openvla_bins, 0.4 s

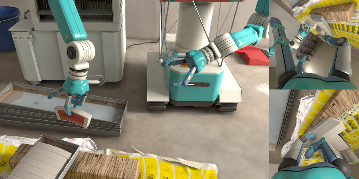R -214 69 862, -21 88 43, -31 36 -88, 18, tips 0 -6 124, -17 0 79, 0 25 125, -97 0 108. L 123 -52 851, -88 47 -3, 40 78 48, 71, tips 0 43 123, 93 0 111, 0 -42 123, -94 0 110. Camera 767, 0 -83 -55

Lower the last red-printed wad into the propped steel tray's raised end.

100 158 130 127 119 141 5 128 128 128 128 128 128 128 128 128 128 128 128 128 128 128 128 128 128 144 128 128 128 128 128 128 128 128 128 128 128 128
